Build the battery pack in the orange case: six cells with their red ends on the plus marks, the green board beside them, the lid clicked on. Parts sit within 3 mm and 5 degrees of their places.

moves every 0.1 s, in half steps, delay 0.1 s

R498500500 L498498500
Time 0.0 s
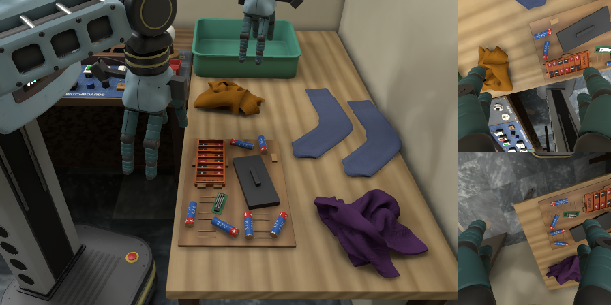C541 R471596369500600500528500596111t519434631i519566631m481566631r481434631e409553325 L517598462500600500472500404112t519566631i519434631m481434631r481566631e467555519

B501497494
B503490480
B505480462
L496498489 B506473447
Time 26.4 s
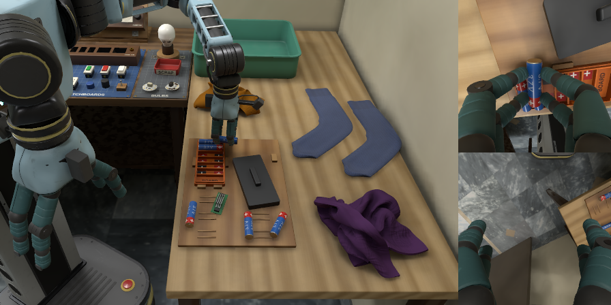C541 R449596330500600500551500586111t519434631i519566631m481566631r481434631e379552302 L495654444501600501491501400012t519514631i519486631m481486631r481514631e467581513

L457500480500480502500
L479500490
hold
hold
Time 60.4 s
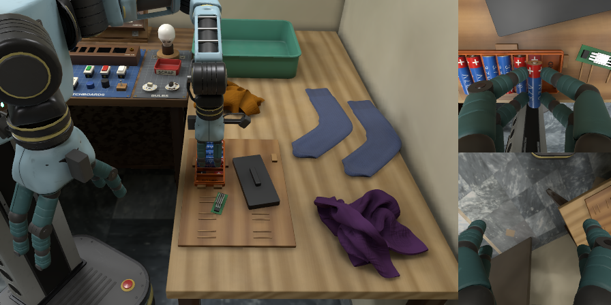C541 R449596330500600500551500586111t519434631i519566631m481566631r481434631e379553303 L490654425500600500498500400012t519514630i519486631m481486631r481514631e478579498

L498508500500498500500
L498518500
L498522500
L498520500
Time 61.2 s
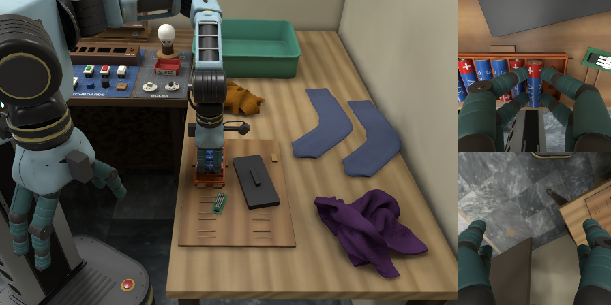C541 R449596330500600500551500586111t519434631i519566631m481566631r481434631e379553303 L490659425500600500500500400012t519514630i519486631m481486631r481515631e479581497

L498500502500500500500t500502500i500497500m500497500r500502500
L498498502
L498490502t500501500
L498482502t500496501i500503501m500504501r500494500
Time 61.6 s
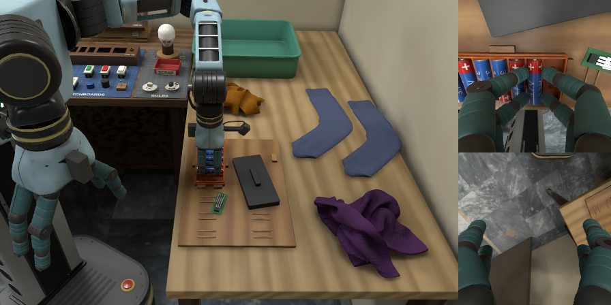C541 R449596330500600500551500586111t519434631i519566631m481566631r481434631e379553303 L490659425500600500500500400015t519516631i519485630m481485631r481517631e479581497

L498478502i500503501m500504501
L498482502t500496500i500504500m500505500
L498488500t500494500i500505500m500506500r500494500
L498494500t500494500i500505500m500506500r500494500
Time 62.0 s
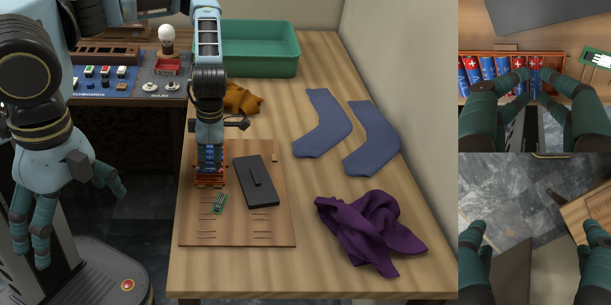C541 R449596330500600500551500586111t519434631i519566631m481566631r481434631e379553303 L490656425500600500500500400006t519511631i519488631m481489631r481510631e478580498

Lt500495500i500505500m500506500r500494500
L498502502t500496500i500505500
L498506502t500499500i500501500m500502499r500498499
L498512502t500495498i500506497m500508496r500492496
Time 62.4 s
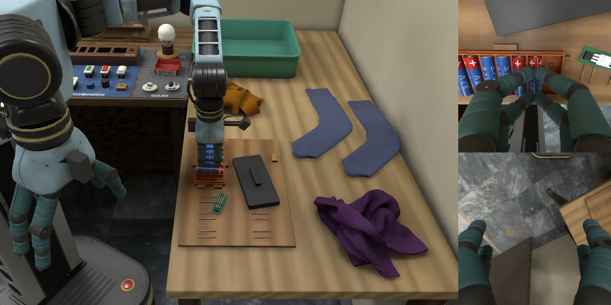C541 R449596330500600500551500586111t519434631i519566631m481566631r481434631e379553303 L490656425500600500500500400000t519506632i519492631m481493632r481507632e478580498

L498516500t500491496i500512494m500514493r500486493
L498520500t500488494i500517492m500518491r500481491
L498520500t500495498i500507497m500509496r500491496
L498520502t500498499i500504499m500506498r500495498
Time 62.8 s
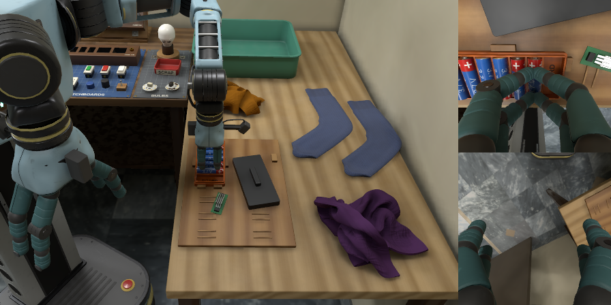C541 R449596330500600500551500586111t519434631i519566631m481566631r481434631e379553303 L490659425500600500500500400000t519504631i519493631m481494631r481505631e479581497

L500520502t500496498i500507497m500508496r500492496
L500522502t500495498i500508497m500511496r500490496
Li500509496
L499522504m500511496
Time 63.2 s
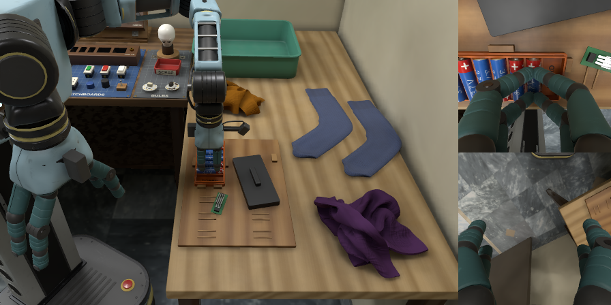C541 R449596330500600500551500586111t519434631i519566631m481566631r481434631e379553303 L490659424500600500500500400000t519505631i519493631m481493631r481505631e479581497

hold
hold
L499502504i500508496r500491496
L500484502t500498499i500505498m500507497r500494498
L507466485500504490500t500511500i500491500m500492499r500509500
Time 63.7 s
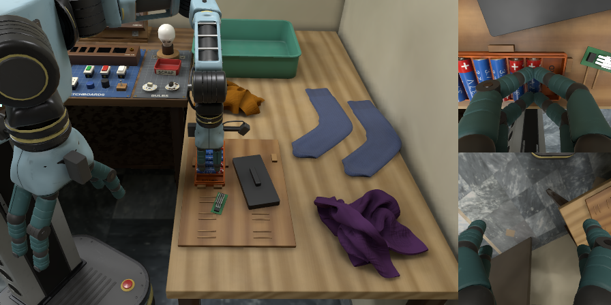C541 R450596330500600500551500586111t519434631i519566631m481566631r481434631e379553303 L490659425500600500500500400000t519505631i519493631m481494631r481505631e479581497

L513452462499510480500t500518500i500483500m500483500r500518500e513476472
Re502502500 L520456432498520465500t500518500i500483500m500483500r500518500
L527468411497526457500t500511500e531478424
L530480406496526455500
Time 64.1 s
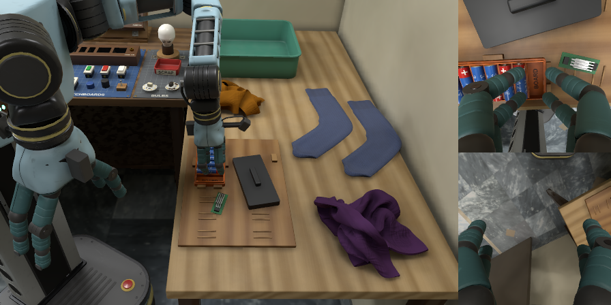C541 R449596330500600500551500586111t519434631i519566631m481566631r481434631e379554303 L493652417514599499492500400027t519522631i519479631m481479631r481520631e481578493

L529490414493524456500
L522494431492520464500
L515496450493516472500
L507498471494510485500
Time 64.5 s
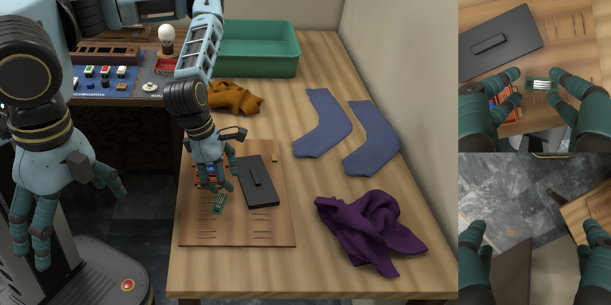C541 R449596330500600500551500586111t519434631i519566631m481566631r481434631e379553303 L499650401538592491477500403033t519525631i519475631m481476631r481524631e485576479

hold
hold
hold
hold
L502520502500500498500
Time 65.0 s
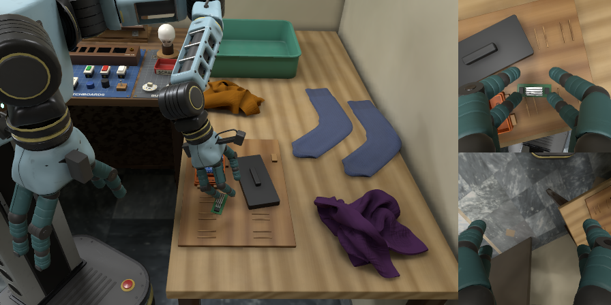C541 R449596330500600500551500586111t519434631i519566631m481566631r481434631e379553303 L500650399540591489475500403033t519525631i519475631m481476631r481524631e486577478

L504538503
L502544502
L500536502
L500524502
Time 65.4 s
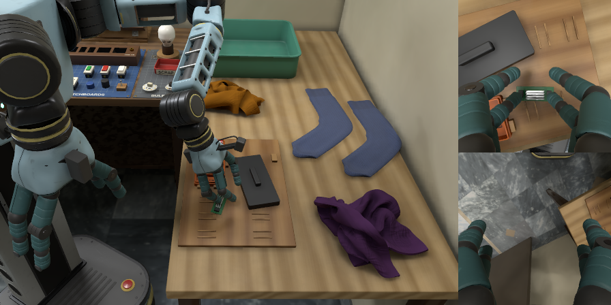C541 R449596330500600500551500586111t519434631i519566631m481566631r481434631e379553303 L501656399541591490475500403033t519525631i519475631m481476631r481524631e486580476

L498514500
L498508500
L498506502
hold
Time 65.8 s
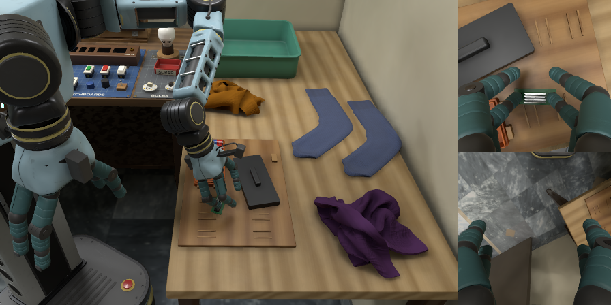C541 R449596330500600500551500586111t519434631i519566631m481566631r481434631e379553303 L501659399541591489475500403033t519525631i519475631m481476631r481524631e486581476

hold
hold
Lt500495500i500504500m500505500r500494500
hold
Lt500495500i500504500m500505500r500495500
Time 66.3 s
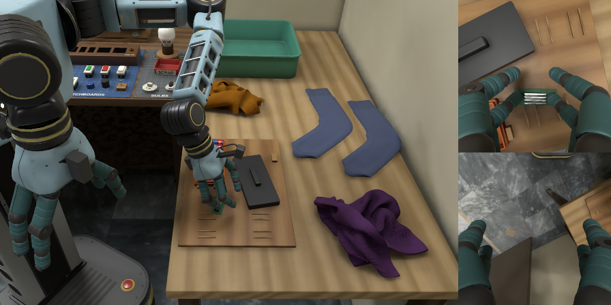C541 R449596330500600500551500586111t519434631i519566631m481566631r481434631e379553303 L501659399541591489475500403029t519522631i519477631m481477631r481522631e486581476

Lt500499500i500501500m500502499r500498499
Lt500498499i500505499m500507498r500493498
Lt500494498i500510497m500513496r500487496
Lt500491497i500514495m500517494r500482494
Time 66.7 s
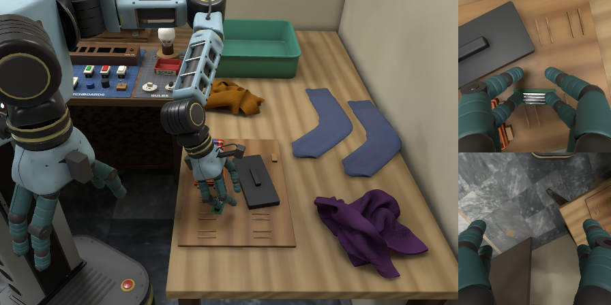C541 R449596330500600500551500586111t519434631i519566631m481566631r481434631e379553303 L501659399541591489475500403022t519519630i519481630m481478631r481521631e486581476

Lm500517494
Lt500504502i500494503m500502500r500498500
Lt500507503m500503500
Li500491504
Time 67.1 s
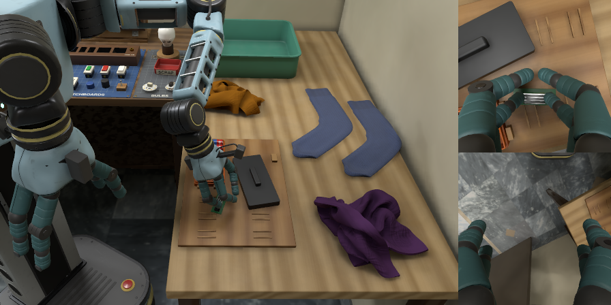C541 R449596330500600500551500586111t519434631i519566631m481566631r481434631e379553303 L501659399541591489475500403006t519512629i519490627m481479631r481520631e486581476

Lm500505499r500497499
L498488500r500496499
L498470500m500506499
L497458504500512500500m500506499r500495499
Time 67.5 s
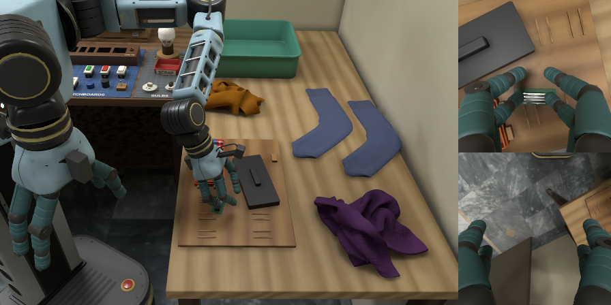C541 R449596330500600500551500586111t519434631i519566631m481566631r481434631e379553303 L501659399541591489475500403020t519519631i519482631m481478632r481521632e486581476

L494460511500530500500m500507499
L488472524500558500500r500494498e481480564
L482486535500584500500m500507498r500493498
L474496544500604500500m500507498
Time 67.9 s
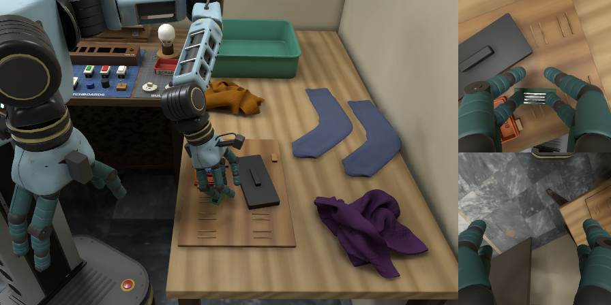C541 R449596330500600500551500586111t519434631i519566631m481566631r481434631e379553303 L499652402538591480453500412021t519519631i519482631m481479632r481522632e483577487

L472500548500612500500m500508498r500492498
L472498546500610500500m500508497
L474498542500602500500r500491497
L476498536500586500500m500509497
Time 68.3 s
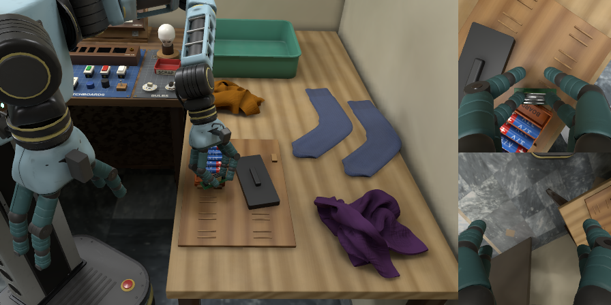C541 R449596330500600500551500586111t519434631i519566631m481566631r481434631e379553303 L494652409517591462408500460021t519519631i519482631m481479632r481521632e474578504

L481500529500568500500r500490497
L486500520500546500500
Lm500510497r500490497
Lr500489497
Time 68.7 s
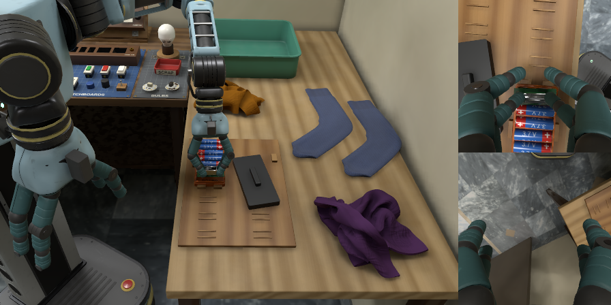C541 R449596330500600500551500586111t519434631i519566631m481566631r481434631e379553303 L491652414502590457400501496021t519519631i519482631m481479632r481521632e471579508

hold
Lm500511496
Lr500488496
L497502504496500501500
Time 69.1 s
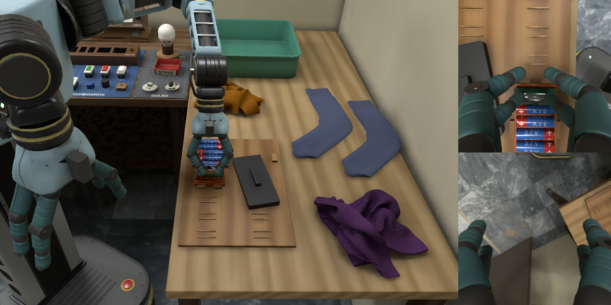C541 R449596330500600500551500586111t519434631i519566631m481566631r481434631e379553303 L491652414501591458400501499021t519519631i519482631m481479631r481521632e471580508

L497508506486500502500m500512496
L495518507482500501500r500487496
L495526505
L497528504m500513496
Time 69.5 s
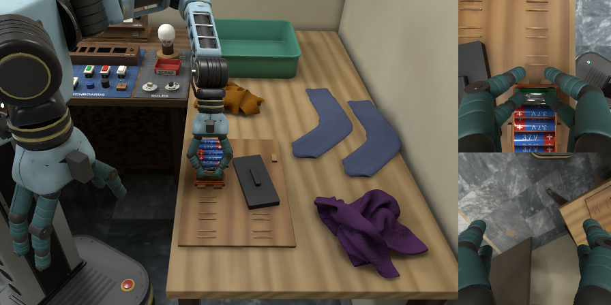C541 R449596330500600500551500586111t519434631i519566631m481566631r481434631e379553303 L490655415500587450400500499021t519519631i519482631m481479631r481521631e468582511

L498524500r500486496
L498516500
L498510500m500514496r500486495
Lt500508500i500492500m500506497r500494497
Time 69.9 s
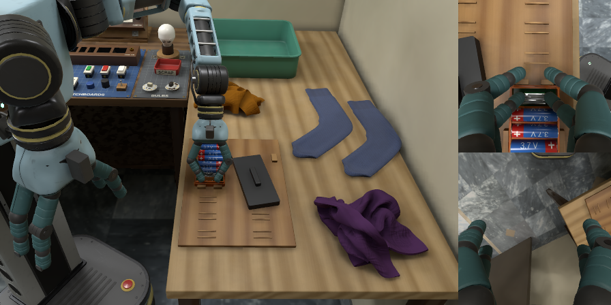C541 R450596330500600500551500586111t519434631i519566631m481566631r481434631e379553303 L490658415500587450400500499021t519519631i519482631m481479631r481521631e469582511

Lm500505497r500495497
Li500493500m500503497r500496497
Lm500503498r500497497
Lm500502498r500498498
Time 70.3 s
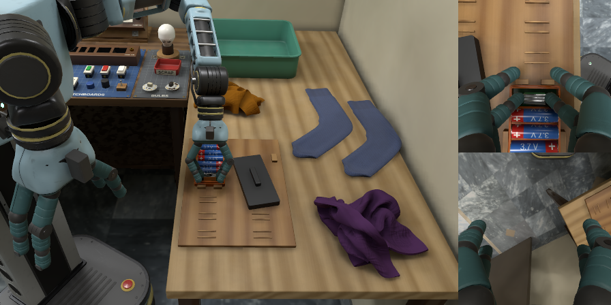C541 R449596330500600500551500586111t519434631i519566631m481566631r481434631e379553303 L490659415500587450400500499036t519526631i519474631m481478630r481521630e469582510

Lm500501499r500499499
hold
Lm500499500r500501500
hold
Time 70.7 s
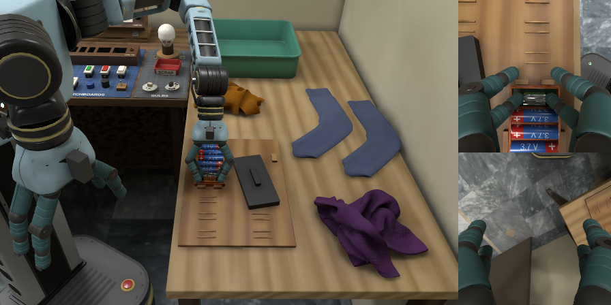C541 R449596330500600500551500586111t519434631i519566631m481566631r481434631e379553303 L490659415500587450400500499037t519527631i519474631m481478629r481522629e469582510

Lm500498501r500502501
Lm500497501r500502501
Lm500497502r500503502
Lr500503501
Lm500498501
